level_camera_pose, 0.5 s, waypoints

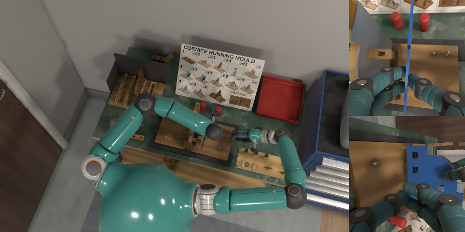R 230 1574 653, -82 53 23, -51 -85 14, 0, tips 0 -5 144, 12 3 146, -12 3 146. L 108 1540 685, -4 88 47, 96 16 -23, 0, tips 0 7 145, 12 -7 147, -12 -7 146. Base. Camera 1718, -3 90 44, 100 3 0
R557894413418553523449415514000t500500500i500500500m500500500 L527885421496588547596516477000t500500500i500500500m500500500 B500500500

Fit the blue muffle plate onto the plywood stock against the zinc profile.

Ri500498499m500498500 L523885422495588548596518477000t500478487i500519490m500517491
